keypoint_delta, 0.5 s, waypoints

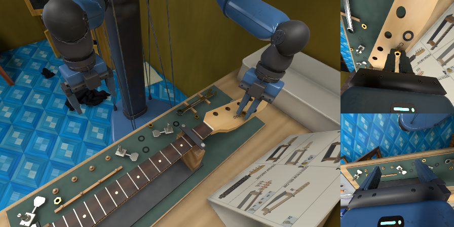R -189 412 369, 0 100 0, 75 0 66, 94. L 248 437 363, -15 97 -18, 77 0 -63, 16. Base. Camera 605, 4 78 62, 100 -6 0

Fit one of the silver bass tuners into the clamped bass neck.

R500500500 L500496500510501493491501508 B500500500
